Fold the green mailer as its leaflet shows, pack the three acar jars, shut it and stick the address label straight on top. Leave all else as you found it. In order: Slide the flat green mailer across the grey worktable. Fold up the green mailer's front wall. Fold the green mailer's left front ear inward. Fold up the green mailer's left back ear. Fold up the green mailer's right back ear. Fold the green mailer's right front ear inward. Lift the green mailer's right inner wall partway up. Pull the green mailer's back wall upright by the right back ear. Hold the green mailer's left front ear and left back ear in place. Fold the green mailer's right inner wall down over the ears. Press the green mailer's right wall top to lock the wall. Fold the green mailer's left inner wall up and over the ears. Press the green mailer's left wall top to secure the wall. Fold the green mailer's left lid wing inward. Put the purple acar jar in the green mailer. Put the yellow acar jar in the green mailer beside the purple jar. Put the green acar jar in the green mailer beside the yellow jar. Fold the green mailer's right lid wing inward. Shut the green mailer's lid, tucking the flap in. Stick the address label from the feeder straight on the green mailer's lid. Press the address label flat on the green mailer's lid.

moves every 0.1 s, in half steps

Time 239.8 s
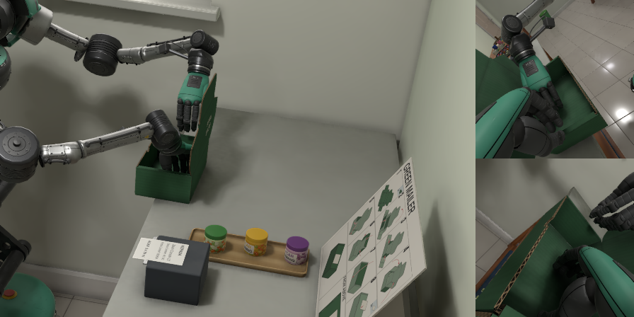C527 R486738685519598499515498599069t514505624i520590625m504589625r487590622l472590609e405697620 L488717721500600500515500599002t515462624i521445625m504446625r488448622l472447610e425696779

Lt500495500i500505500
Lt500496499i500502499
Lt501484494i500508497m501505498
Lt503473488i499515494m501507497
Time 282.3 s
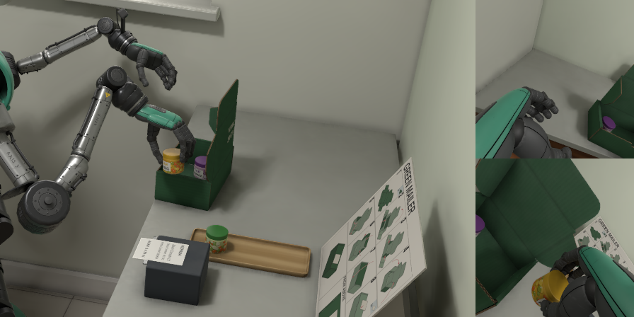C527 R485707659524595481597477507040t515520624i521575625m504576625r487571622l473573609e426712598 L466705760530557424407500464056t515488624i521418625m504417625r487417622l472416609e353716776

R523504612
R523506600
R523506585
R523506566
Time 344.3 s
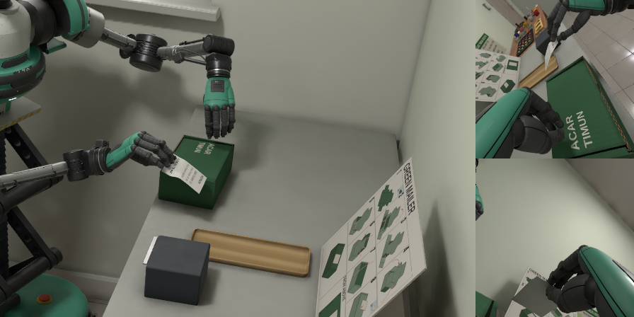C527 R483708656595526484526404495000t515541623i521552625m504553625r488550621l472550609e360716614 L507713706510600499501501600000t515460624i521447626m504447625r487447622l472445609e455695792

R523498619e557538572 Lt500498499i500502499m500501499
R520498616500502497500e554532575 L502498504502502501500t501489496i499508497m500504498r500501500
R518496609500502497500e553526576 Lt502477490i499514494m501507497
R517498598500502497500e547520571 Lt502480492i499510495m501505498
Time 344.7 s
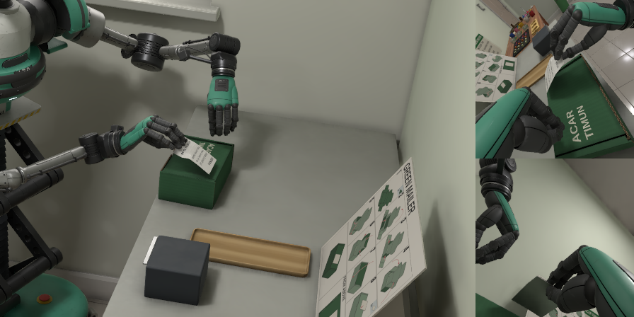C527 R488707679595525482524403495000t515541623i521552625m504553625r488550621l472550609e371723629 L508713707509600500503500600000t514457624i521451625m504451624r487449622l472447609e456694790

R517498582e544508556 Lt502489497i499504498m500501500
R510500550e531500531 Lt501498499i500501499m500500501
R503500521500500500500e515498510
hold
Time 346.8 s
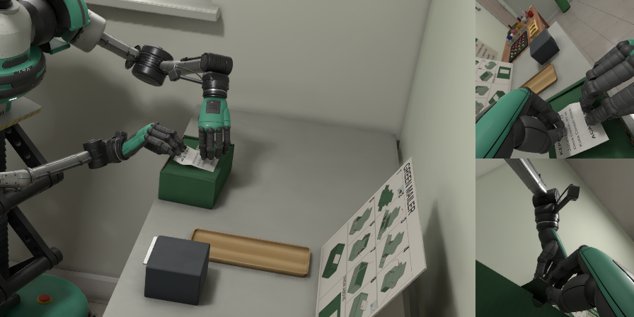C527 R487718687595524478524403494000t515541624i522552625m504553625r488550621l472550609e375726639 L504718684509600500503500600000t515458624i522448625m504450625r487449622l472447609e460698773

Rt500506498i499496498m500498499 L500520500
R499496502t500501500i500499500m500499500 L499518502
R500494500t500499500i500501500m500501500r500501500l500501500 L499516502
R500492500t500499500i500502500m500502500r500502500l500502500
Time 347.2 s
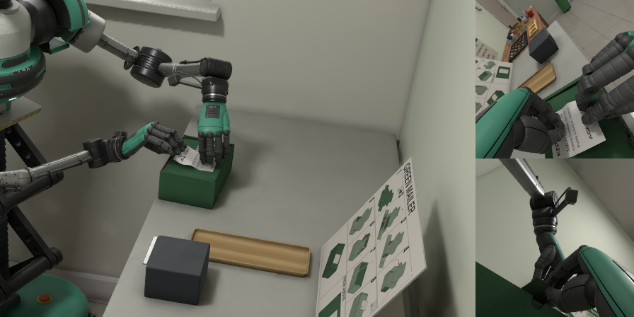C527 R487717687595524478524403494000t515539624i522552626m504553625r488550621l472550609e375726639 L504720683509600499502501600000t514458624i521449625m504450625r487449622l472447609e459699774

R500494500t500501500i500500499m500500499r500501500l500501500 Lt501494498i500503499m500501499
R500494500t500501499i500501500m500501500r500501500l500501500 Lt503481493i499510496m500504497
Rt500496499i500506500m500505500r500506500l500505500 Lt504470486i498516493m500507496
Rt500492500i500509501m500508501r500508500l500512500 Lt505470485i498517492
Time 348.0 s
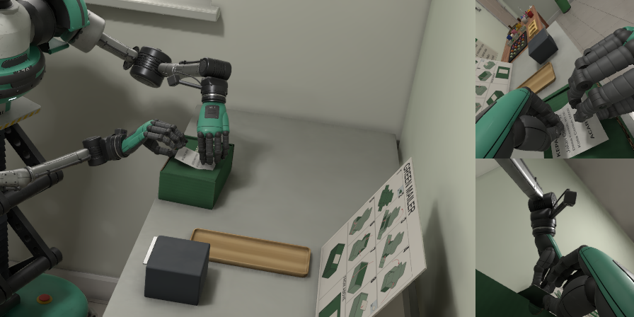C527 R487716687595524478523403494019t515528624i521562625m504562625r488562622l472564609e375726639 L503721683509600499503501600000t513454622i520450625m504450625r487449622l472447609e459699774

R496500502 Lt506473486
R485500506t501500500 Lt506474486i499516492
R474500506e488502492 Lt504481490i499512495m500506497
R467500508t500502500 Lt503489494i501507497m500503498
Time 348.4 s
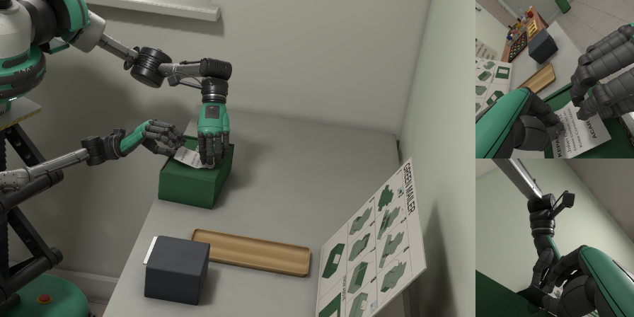C527 R485716688595524478524403494021t515526625i521562625m504562625r488562622l472565609e374726638 L503721683509600499503501600000t512453622i520451625m504449625r487449622l472447609e459699774

R467500508t501503500 Lt502498498i501502500m500501500
R471500510t501505499 Lt501503500i500498501m500500501
R474498509t500505499 Lm499499501
R481500504t500503500
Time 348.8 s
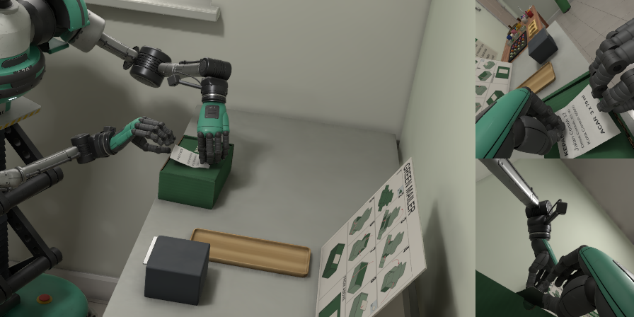C527 R479716690595524478523403494018t516530624i521562625m504562625r488562622l472565609e371727637 L503721683509600499503501600000t513457623i522452625m503450625r487449622l472447609e459699774

R486502501
R494502500 Lt500499499m500499501
R500500500
hold
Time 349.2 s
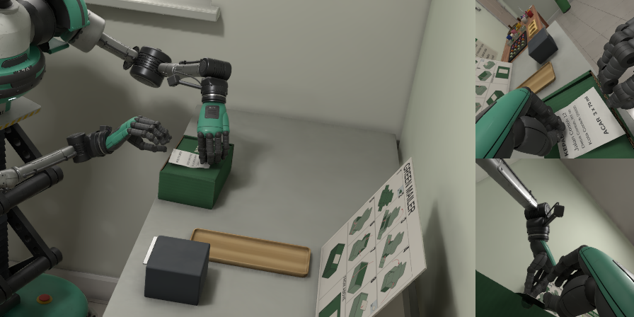C527 R477716690595524478524403494016t516531624i521562625m504562625r488562622l472565609e369728637 L503721683509600499503501600000t513458622i522452625m503450625r487449622l472447609e459699774

hold
Li501497501
hold
R504500498
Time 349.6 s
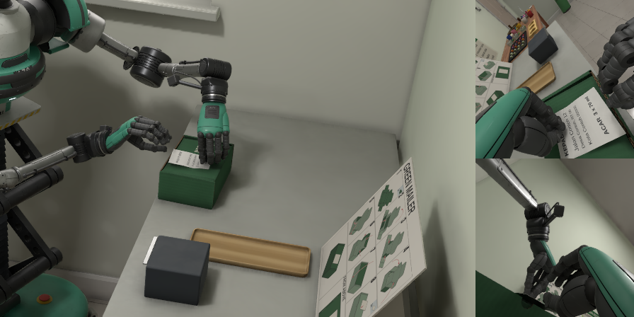C527 R477716690595524478523403494016t516531624i521562625m504562625r488562622l472565609e369728637 L503721683509600499503501600000t513458622i523452625m503450625r487449622l472447609e459699774

hold
hold
hold
R502514510500494500500
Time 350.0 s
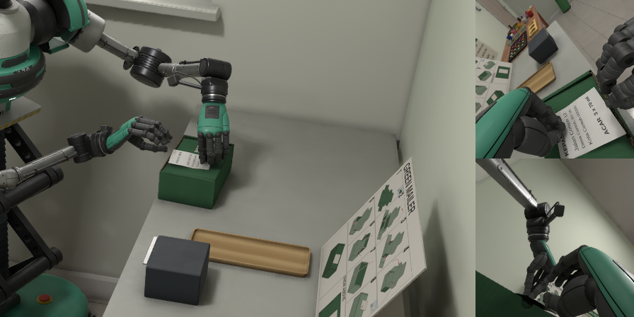C527 R477716690595524478523403494016t516531624i521562625m504562625r488562622l472565609e370728637 L503721683509600499503501600000t513458622i523452625m503450625r487449622l472447609e459699774

R502524520500488500500
R508526522500488500500
R513520519500492500500
R512512513
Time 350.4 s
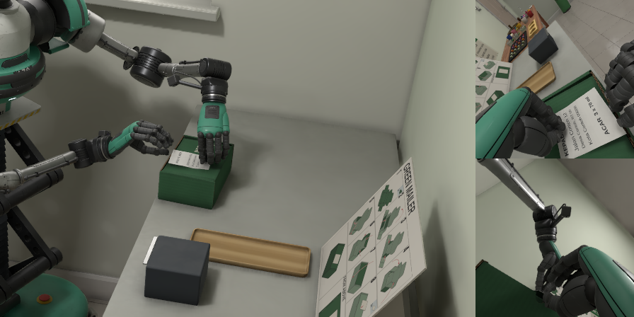C527 R478720694596524485524403496016t516531624i521562625m504562625r488562622l472565609e371728638 L503721683509600499503501600000t513458622i523452625m503450625r487449622l472447609e459699774

R509504505 Lm500499500
R508500499
R508500496
R507496498 Lm500500501
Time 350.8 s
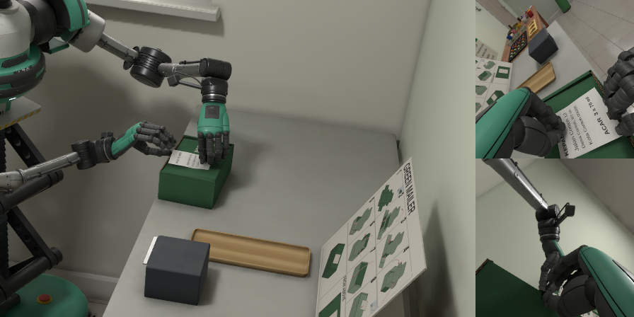C527 R480721695596524485524403496016t516531624i521562625m504562625r488562622l472565609e372727638 L503721683509600499503501600000t513458622i523452625m503450625r487449622l472447609e459699774

R507494498 Lm500501500
R507490498e509494492
R508488496e509492492
R509488492 Lm501500500
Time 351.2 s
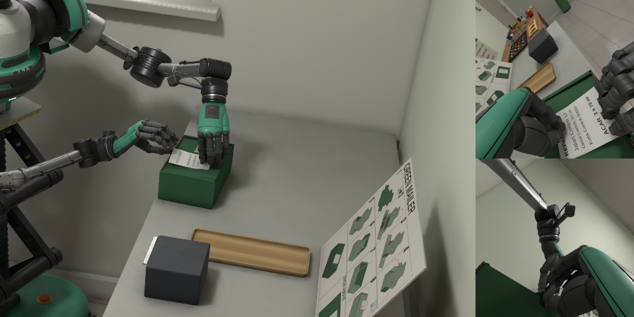C527 R481719694596524486524403496016t516531624i521562625m504562625r488562622l472565609e373727638 L503721683509600499503501600000t513458622i523452625m503450625r487449622l472447609e459699774

R510490488 Li500497501
R510492488
R512492486 Lm500501500
R512494486
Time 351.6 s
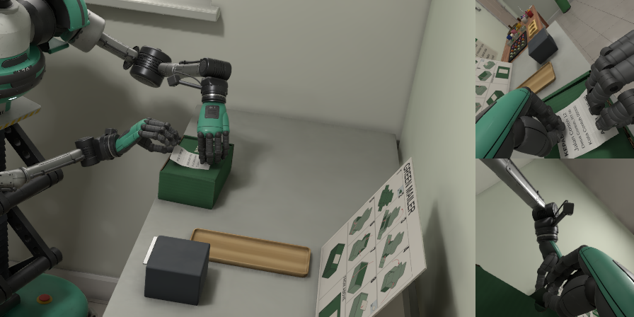C527 R483717692596524486524403496016t516531624i521562625m504562625r488562622l472565609e374726636 L503721683509600499503501600000t513458622i522452625m504450625r487449622l472447609e459699774

R511494483
R511496483
R510496485
hold
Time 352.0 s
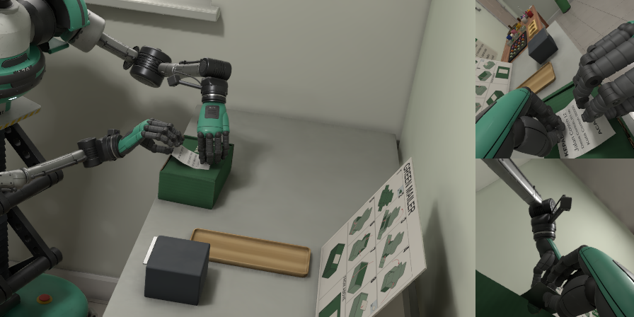C527 R485715689596524485524403496016t516531624i521562625m504562625r488562622l472565609e374725635 L503721683509600499503501600000t513458622i522452625m504450625r487449622l472447609e459699774

R503500497
hold
hold
R501504498t500502500i500498500m500498500r500497500l500496500
R503506500t500505499m500499500r500495500l500494500
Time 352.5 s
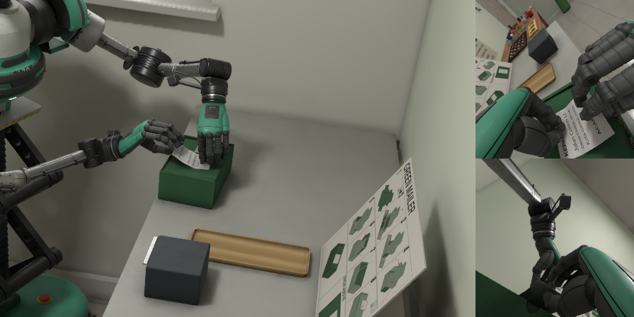C527 R485716688596524485524403496014t516532624i521561625m504561625r488561622l472562609e374725635 L503721683509600499503501600000t513458622i522452625m504450625r487449622l472447609e459699774

R503508500t499502500m500498500r500498500l500498500
R503506500t499504500i500495500m500495500r500495500l501495500
Rr500495500l501494500
Rt500504500i500495500m500495500r500495500l500494500 L502508501
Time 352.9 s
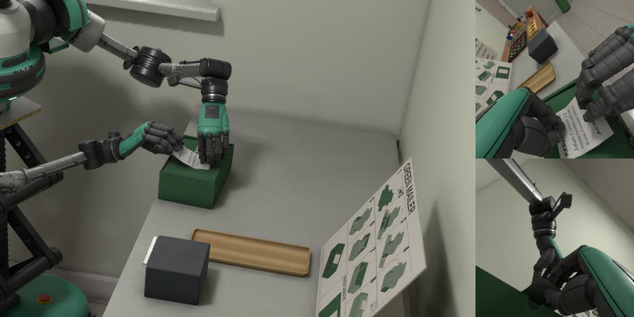C527 R485717688596524485524403496005t515537624i521556625m504557625r488555622l473556610e374725635 L503721683509600499503501600000t513458622i522452625m504450625r487449622l472447609e459699774

Rt500504500i500495500m500495500r500495500l500496500 L499494504
Rt500504500i500495500m500495500 L496476507
Rt500504500m500496500 L498470521
R500500500500498500500t500503499i499498499m500499499r500496500l500496500 L499478541
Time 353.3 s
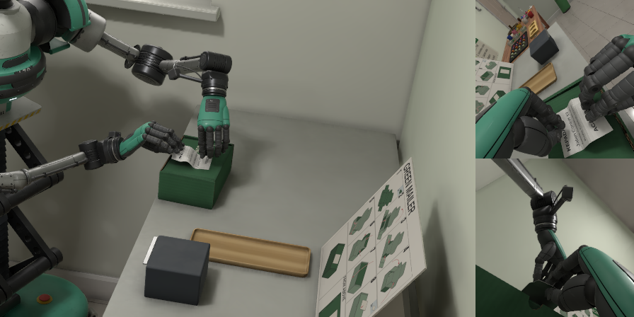C527 R486717688596524486524403496000t515539625i522552626m504553626r488551622l472553610e374725635 L503717686509600500502500600000t513458622i523449626m504450625r487449622l472447609e460698775

Rt501509497i499496498m500498498 L500492555
R500500500t502514494i499494497m500497497 L503498558i500501500
Ri499493497m500496498 L503502552
Rt502513495i499492497m500495498 L501504545
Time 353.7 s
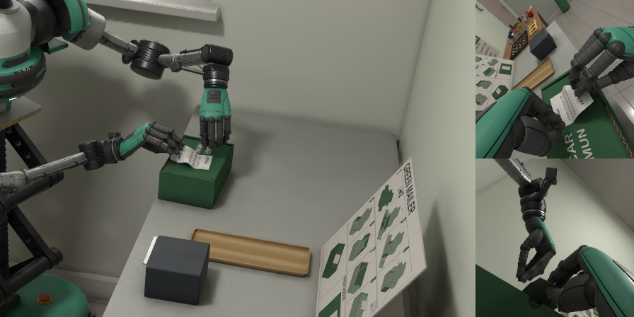C527 R486717688596524486524403496000t515541624i521552625m504553625r488548622l472549610e374725635 L504716698509600500503500600000t513458622i523449626m504450625r487449622l472447609e457697784

Rr500499499 L500510531
L500516518
L502518507i499501500
L502516501
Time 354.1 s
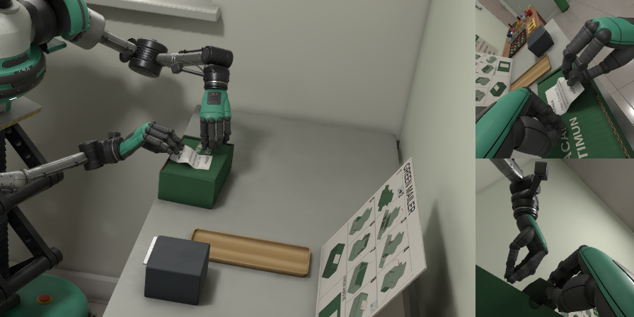C527 R486717688596524486524403496000t515541624i520552625m504553625r488548621l472549610e374725635 L504720701509600500503500600000t513458622i522450626m504450625r487449622l472447609e455698788

L498514499t500498500
L498514499i500501500
hold
hold
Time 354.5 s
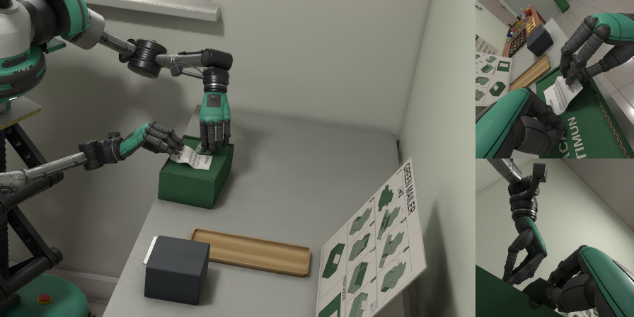C527 R486717688596524486524403496000t515541624i520552625m504553625r488547621l472549610e374725635 L504721701509600499502500600000t513458623i522450625m504450625r487449622l472447609e455698788

R503494500499500504500
R507488498501500508500
R508484496502502510500
R507482498502502510500t501512496
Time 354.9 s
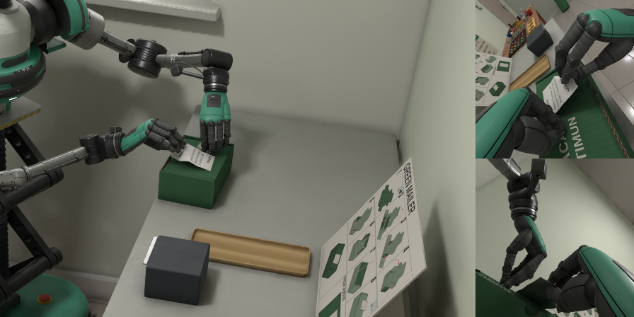C527 R487715688595529486529404495000t515541624i520552625m504552625r488547621l472549610e374725635 L504721701509600499502500600000t513458623i522450625m504450625r487449622l472447609e455699788

R508482499502500510500
R510484498501500508500
R508484499501500508500
R508484499502500510500
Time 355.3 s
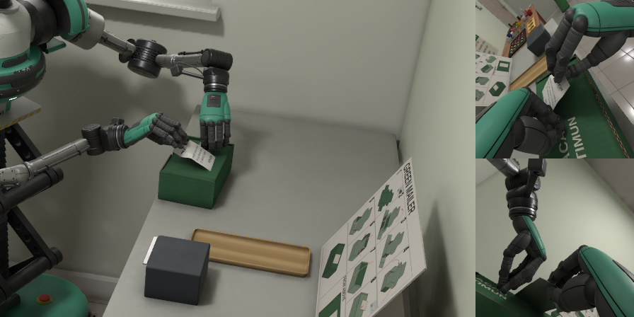C527 R488712687592536486535407494000t515541624i520552625m504552625r488547621l472549610e375724635 L504721701509600499502500600000t513458623i522450625m504450625r487449622l472447609e455699788

R508482499502500510500
R507484498501500508500
R504490498500500506500
R503496500
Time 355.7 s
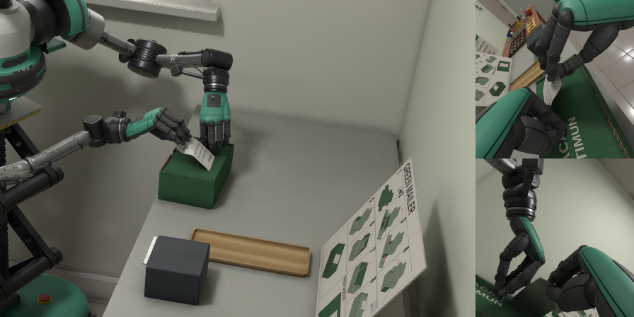C527 R489709687590541487540409494000t515541624i520552625m504552625r488547621l472549610e376724635 L504721701509600499502500600000t513458623i522450625m504450625r487449622l472447609e455699788

hold
hold
hold
Rt500512495
hold
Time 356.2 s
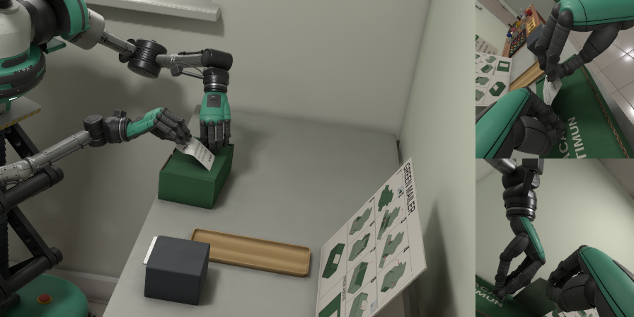C527 R489709687590541487540409494000t515541624i520552625m504552625r488547621l472549610e376724635 L504721701509600499502500600000t513458623i522450625m504450625r487449622l472447609e455699788

R499500502
Li499501500
hold
Lt500497500
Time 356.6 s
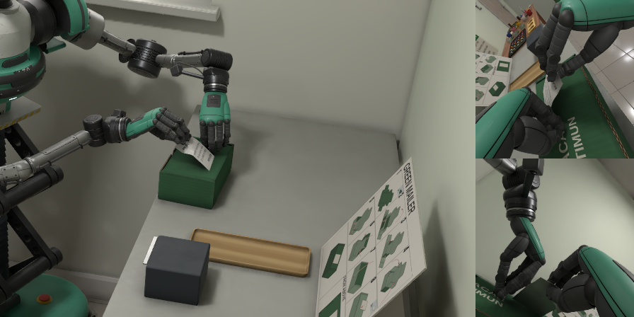C527 R489709687590541487540409494000t514541624i520552625m504552625r488547621l472549610e376724635 L504721701509600499503500600000t513458623i521451625m504450625r487449622l472447609e455699788

hold
R501496498 L500496506t500497499
R503490500500502500500 L502478513t501495498i500502499
R508488499499506502500 L510466519t502490496i499505498m500503498
R513494503499508502500 L520468522t502487496i499506498
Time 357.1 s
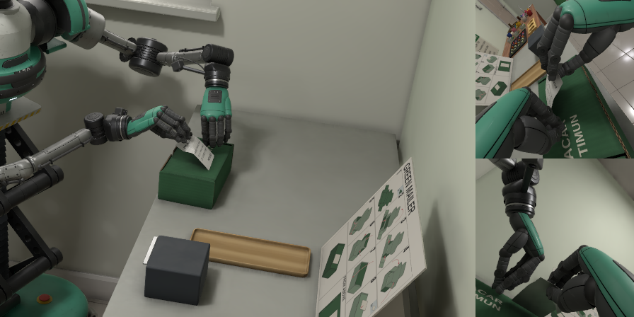C527 R490708687590541485540409493000t514541624i520552625m504552625r488547621l472549610e377724636 L505717703509600500503500600000t513457623i521452625m504450625r487449622l472447609e455697789

R517498504500510500500 L527478523t503487496
R517500504500510500500 L529486522i499506497
R514504502500508500500 L521490515t503490496i499506497
R507510501 L509494508t503489496i499507497m501504498
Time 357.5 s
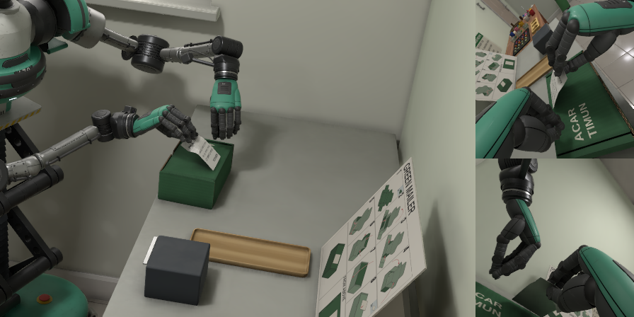C527 R493708688589541479540409491000t514541624i520552625m504552625r488547621l472549610e380724641 L510714707509600500502500600000t513455623i521450625m503449625r487449622l472447609e457695789

R500514500 Lt502497499i500503499m501502499
R493516499e497500495 Lt502500500i500502499m501501499
R489516501
R489516504 Li499502499
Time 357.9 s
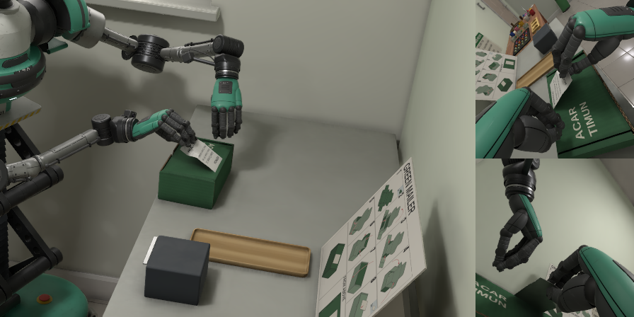C527 R493711688589541479540409491000t514541624i520552625m504552625r488547621l472549610e380724640 L510714707509600500502500600000t513456623i522449625m504448625r487449622l472447609e457695789

R490518502
R492518501 Lt501499500
R492516501
R490516502
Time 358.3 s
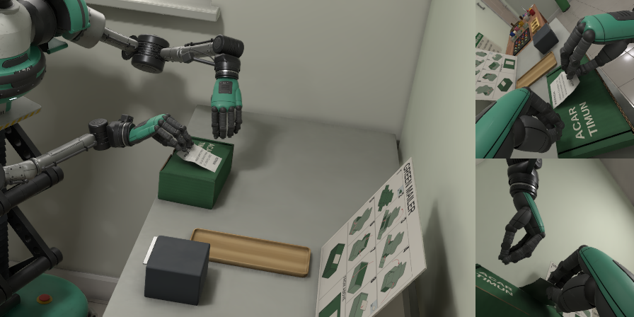C527 R491715688589541479540409491000t514541624i520552625m504552625r488547621l472549610e378725640 L510714707509600500502500600000t513456623i522449626m504448625r487449622l472447609e457695789

R492518504t500511496i500492497r500499500 Lt501499499
R493518502
R494516500
Li500502500
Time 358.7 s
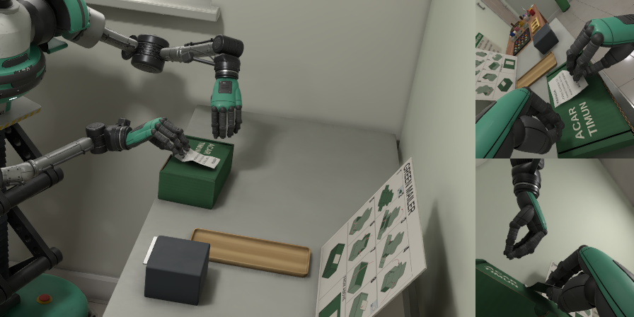C527 R489717689589540479539409491000t514541624i521551625m503555626r487547622l472549610e376726640 L510714708509600500502500600000t513456623i522449625m504448625r487449622l472447609e457695789

Ri499495498m501492497 Lm500502500
R503506497
Lm500502499
hold
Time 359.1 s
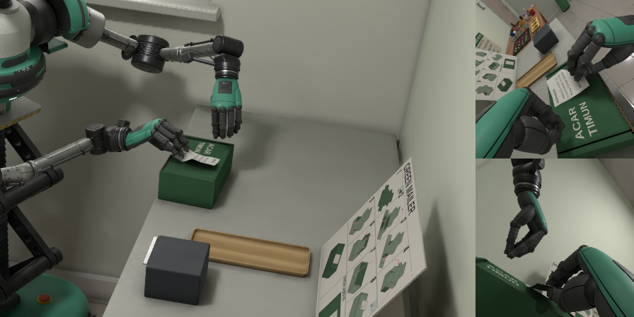C527 R489718689589540479539409491000t513541624i520551625m504556626r487547622l472549610e376726640 L510714708509600500502500600000t513457623i522449626m504449626r487449622l472447609e457695789

hold
L501500498
hold
Rt502510497m501490496 L501500498
hold
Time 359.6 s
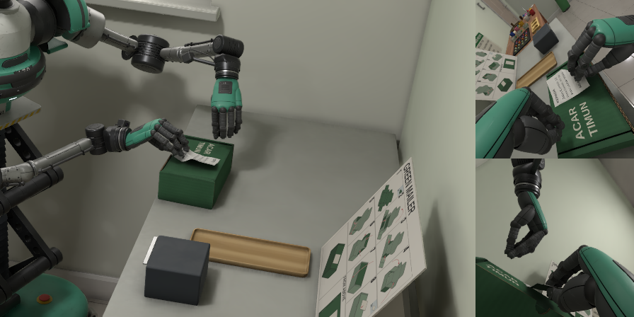C527 R489718689589541479540409491000t513541624i520551625m504556627r487547622l472549610e376726640 L510714707509600500502500600000t513457623i522449626m504449625r487449622l472447609e457695789

hold
L495500469
L488502437
L485502422
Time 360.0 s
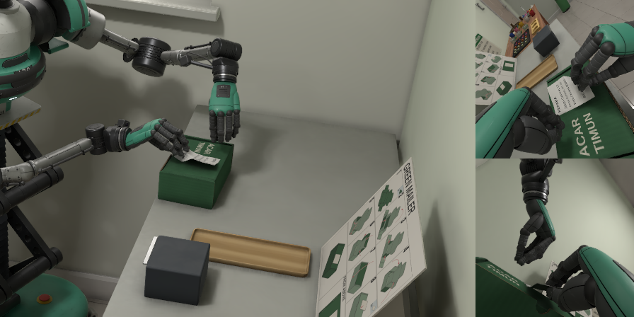C527 R489718689589541479540409491000t514541624i520551625m505556627r487547622l472549610e376726640 L509714699509600500503500600000t513457623i522449626m504449625r487449622l472447609e458696785

L487502426
L489502441
L491506455
Rt503511496m500490495r500499499 L495516472
